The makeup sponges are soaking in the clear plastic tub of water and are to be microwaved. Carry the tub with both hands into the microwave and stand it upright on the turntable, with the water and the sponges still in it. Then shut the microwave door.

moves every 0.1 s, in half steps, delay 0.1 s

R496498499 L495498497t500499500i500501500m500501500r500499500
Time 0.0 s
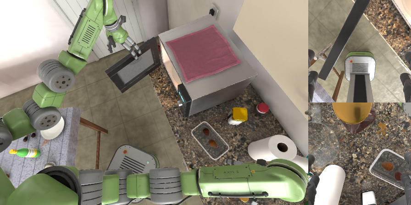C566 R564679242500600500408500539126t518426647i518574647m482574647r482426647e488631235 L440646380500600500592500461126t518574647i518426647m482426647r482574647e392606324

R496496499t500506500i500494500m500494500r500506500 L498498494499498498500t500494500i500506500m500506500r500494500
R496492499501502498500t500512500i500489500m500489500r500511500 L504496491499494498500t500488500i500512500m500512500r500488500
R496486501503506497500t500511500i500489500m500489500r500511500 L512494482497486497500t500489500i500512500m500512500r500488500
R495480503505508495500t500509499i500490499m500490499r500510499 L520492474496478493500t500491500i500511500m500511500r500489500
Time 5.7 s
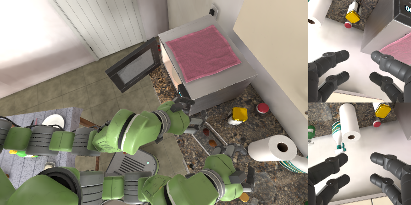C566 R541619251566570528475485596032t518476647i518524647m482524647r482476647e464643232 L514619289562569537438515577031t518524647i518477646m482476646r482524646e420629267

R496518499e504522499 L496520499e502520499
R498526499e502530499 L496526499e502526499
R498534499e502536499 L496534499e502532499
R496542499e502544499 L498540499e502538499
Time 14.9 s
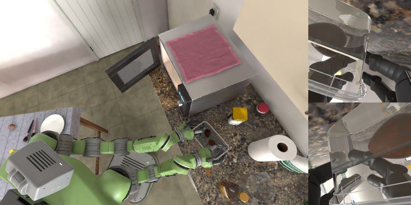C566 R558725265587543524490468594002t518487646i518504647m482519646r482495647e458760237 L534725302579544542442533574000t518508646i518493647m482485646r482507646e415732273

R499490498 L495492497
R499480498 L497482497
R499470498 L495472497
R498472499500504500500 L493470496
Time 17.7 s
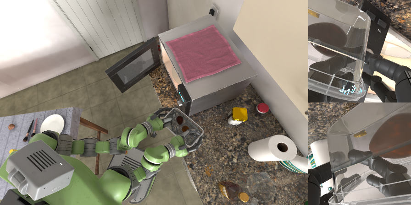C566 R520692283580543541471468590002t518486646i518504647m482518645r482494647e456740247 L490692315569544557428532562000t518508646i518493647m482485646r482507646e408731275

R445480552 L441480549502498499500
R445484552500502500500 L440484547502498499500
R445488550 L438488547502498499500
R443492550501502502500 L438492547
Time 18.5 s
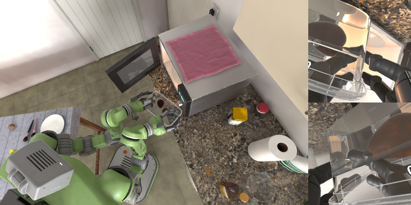C566 R497690308579543543468468589002t518486646i518504647m482518645r482494647e442736257 L465690340567544559426532560000t518508646i518493647m482486646r482507646e398734292

R456510584 L451510581
R467512587500502500500 L462514584502498499500
R480516590 L475516585502498499500
R491518591501502502500 L486518587502498499500
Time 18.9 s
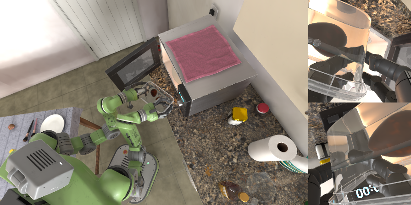C566 R489693328579543544467468589002t518486646i518504647m482518645r482494647e438735266 L457694358566545560425532558000t518508646i518493647m482486646r482507646e391736303

R504518592 L498518587502498499500
R515520589501500502500 L510520586501498498500
R527520586 L522520583501498498500
R536520581 L529520579
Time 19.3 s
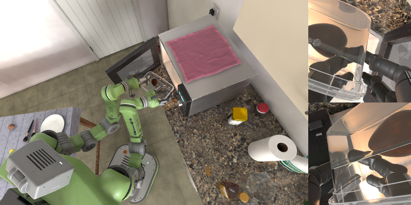C566 R492698348577543546466468588002t518486646i518504647m482518645r482494647e440735276 L460698378565545561424532557000t518508646i518493647m482486646r482507646e390736312

R545518575500502500500 L539520570502498499500
R553518567500500500500 L548518564503496497500
R561516558 L556516554503498497500
R565514549501502502500 L560514546501498498500
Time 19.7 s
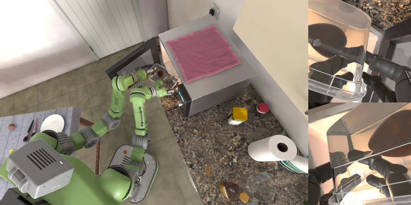C566 R504703364577543547464468588002t518486646i518504647m482518645r482494647e446734284 L470703393564545563423532555000t518508646i518493647m482486646r482507646e393732317

R567512542501500502500 L562512539
R566510536 L561510534504498499500
R563508533 L560508530
R562506529500502500500 L557508526501500498500
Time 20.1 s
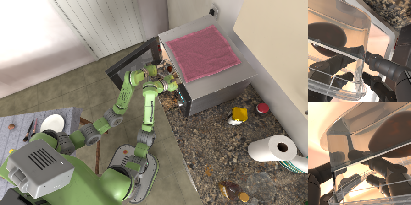C566 R518707373576543549462468587002t518486646i518504647m482518645r482494647e454731288 L484707402562545564422532554000t518508646i518493647m482486646r482507646e399724319

R557506526 L554508523501500498500
R554506523 L549508520
R549504520 L546506519501500498500
R544504517 L542506518
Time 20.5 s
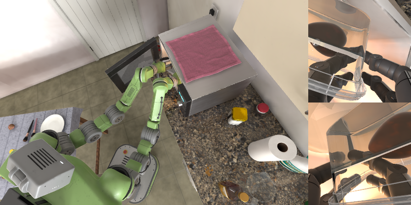C566 R529709379575543550461468586002t518486646i518504647m482518645r482494647e459729290 L495709407562545564422532553000t518508646i518493647m482486646r482507646e404718321

R537504515 L535506514
R532506512 L530506511
R527508509 L525508508
R522510506 L520512505
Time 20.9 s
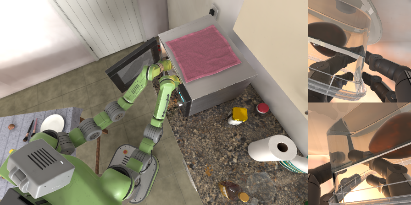C566 R538712383575543550461468586002t518486646i518504647m482518645r482494647e464727292 L504712411562545564422532553000t518508646i518493647m482485646r482507646e408706322

R516510504 L513510503
R506506500 L504508499
R501504498 L499504496
L497504497
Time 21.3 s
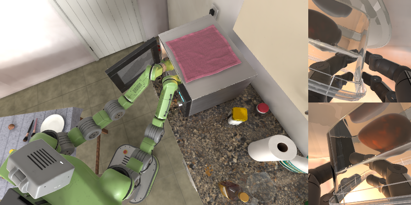C566 R540713383575542550461467586002t518486646i518504647m482518645r482494647e465727292 L506713412562544564422532553000t518508646i518493647m482485646r482507646e409703323

hold
hold
hold
hold
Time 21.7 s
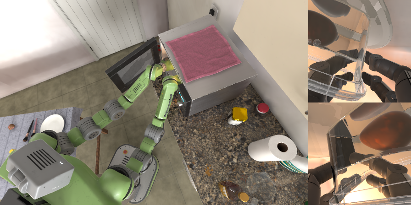C566 R541713383575542550461467586002t518486646i518504647m482518645r482494647e465727292 L506713412562544564422532553000t518508646i518493647m482485646r482507646e409702323

hold
L495504497502500499500
hold
hold
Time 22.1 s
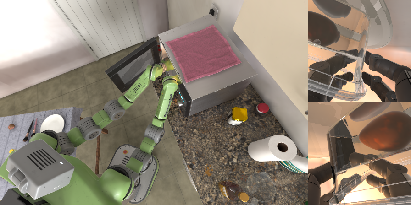C566 R541713383575542550461467586002t518486646i518504647m482518645r482494647e465727292 L506713412562544565422532553000t518508646i518493647m482485646r482507646e409702323

hold
hold
hold
hold
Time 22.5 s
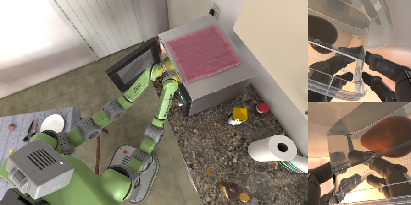C566 R541713383575542550461467586002t518486646i518504647m482518645r482494647e465727292 L506713412562544565422532553000t518508646i518493647m482485646r482507646e409702323

hold
hold
hold
hold
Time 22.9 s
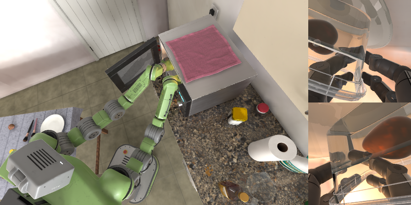C566 R541713383575542550461467586002t518486646i518504647m482518645r482494647e465727292 L506713412562544565422532553000t518508646i518493647m482485646r482507646e409702323

hold
R498498499500500500500 L495498497500500500500
hold
hold
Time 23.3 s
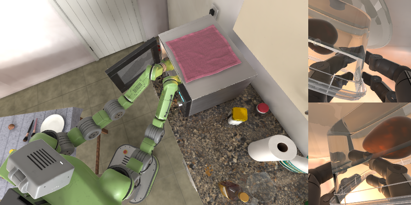C566 R541713384575542552459467585002t518487646i518504647m482517645r482494647e465727292 L506713412562545564421532553000t518508646i518493647m482485646r482507646e409702323

hold
L495498497
Rt500525487i500467476m500467484r500535475 Lt500478487i500534477m500533481r500466477
Rt500516492i500479485m500476490r500523484 Lt500487492i500522486m500523488r500477486
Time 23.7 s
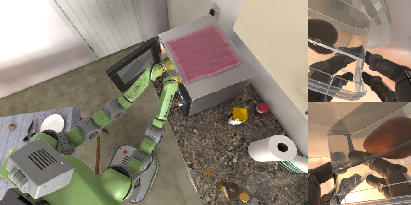C566 R541713384575542552459467585002t518487646i518504647m482517645r482494647e465727292 L506713412562545565422532553000t518508646i518493647m482485646r482507646e409702323

Rt500501498i500502496m500493498r500500495 Lt500503498i500500496m500505497r500500497
Rt500492500i500517500m500504502r500485499 Lt500514501i500486500m500493501r500514500
Rt500491501i500520502m500506502r500483500 Lt500515502i500483501m500491502r500516501
Rt500491501i500518503m500507502r500483501 Lt500512502i500482502m500491502r500516502
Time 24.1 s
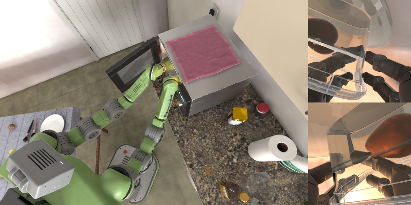C566 R541713383575542551460467586019t518480646i518515646m482520646r482484646e465727292 L506713412562544565422532553019t518519646i518484646m482481646r482516646e409702323

Rt500497501i500508501m500504501r500493501 Lt500504501i500492501m500495501r500507501
Ri500502500m500501500 Li500499500m500499500r500501500
R496498499t500501500r500501500 Lt500499500
R495494497497502497500m500499500 L493496498503500497500
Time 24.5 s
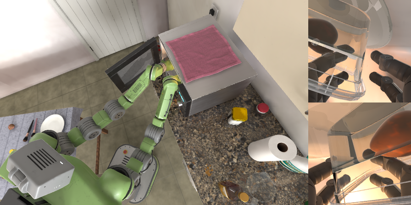C566 R541713384575543550461467586030t518477647i518523647m482523647r482477647e465727292 L506713412562544565422532553031t518523647i518476647m482477647r482523647e409702323

R495486495495502491500 L491490496507500494500
R496474493494500485500 L486480493508498492500
R495466491492496479500 L483466492510498491500
R494462487494496479500 L485462491508500492500
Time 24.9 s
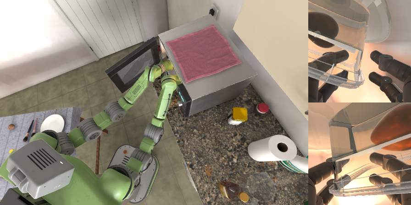C566 R541709383579538549459474587030t518477647i518523647m482523647r482477646e464726293 L505710411563538567423533554030t518523647i518477647m482477647r482523647e408708322

R492462486495496481500 L487462489506500492500
R486462487495496481500 L485462483505502495500
R478464487498496484500 L480462478503502495500
R470470487498496486500 L466468474501502496500
